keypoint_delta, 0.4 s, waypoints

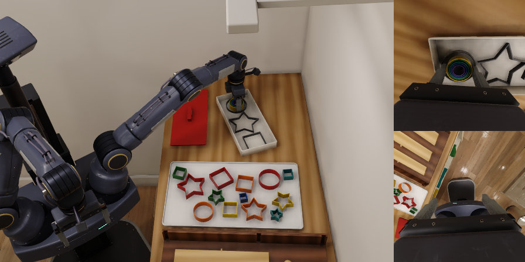R -378 1047 607, 0 100 0, -85 0 -53, 110. L 68 1330 1352, 0 100 0, 18 0 -98, 61. Base. Camera 1358, -6 74 67, 100 8 0

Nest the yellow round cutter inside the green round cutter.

R500500500500500500500500500 L500500501503501485498500514 B500500500
